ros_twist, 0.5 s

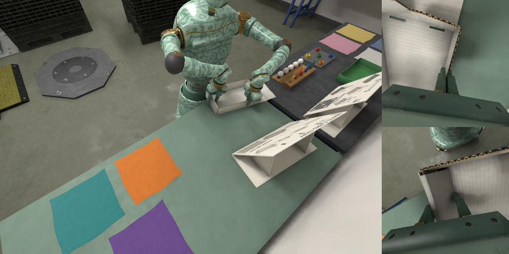R 402 -116 27, -2 -17 -98, 12 98 -17, 42. L 521 63 37, -5 0 -100, 99 -12 -5, 2. Base. Camera 1005 -571 818, -51 26 -82, 45 89 0

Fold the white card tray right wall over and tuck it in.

right_twist: {linear: {x: 0.000, y: 0.000, z: 0.002}, angular: {x: 0.00, y: 0.01, z: 0.00}}
right_gripper: {position: 0.027}
left_twist: {linear: {x: 0.000, y: 0.000, z: 0.000}, angular: {x: 0.00, y: 0.00, z: 0.00}}
left_gripper: {position: 0.000}
cmd_vel: {linear: {x: 0.000, y: 0.000}, angular: {z: 0.000}}
